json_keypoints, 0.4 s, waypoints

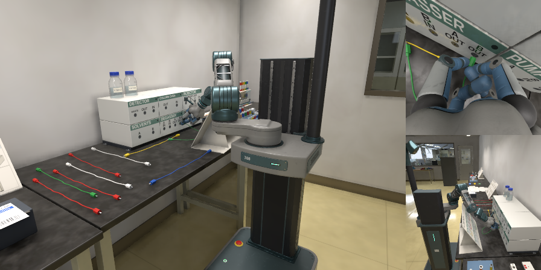R -199 -612 869, 10 -68 -73, -96 14 -26, 0, tips 0 -25 160, 8 0 150, 0 -12 139, 23 0 98. Base. Camera 1008 367 1250, -78 -55 -29, -57 82 -2
{"arm": {"points": [-211.1, -531.3, 956.4, -189.7, -613.8, 871.3, -208.8, -611.0, 866.1], "thumb": [0.0, -24.9, 159.9], "index": [7.5, 0.0, 149.7], "middle": [0.0, -12.1, 139.1], "ring": [23.2, 0.0, 98.1]}, "base": [0.0, 0.0, 0.000]}

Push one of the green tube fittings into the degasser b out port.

{"arm": {"points": [-211.0, -535.4, 957.2, -190.4, -618.1, 872.2, -209.5, -615.1, 867.0], "thumb": [0.0, 0.7, 146.9], "index": [-7.4, 0.0, 138.4], "middle": [0.0, -5.4, 144.9], "ring": [23.3, 0.0, 97.8]}, "base": [-0.1, 0.0, 0.000]}
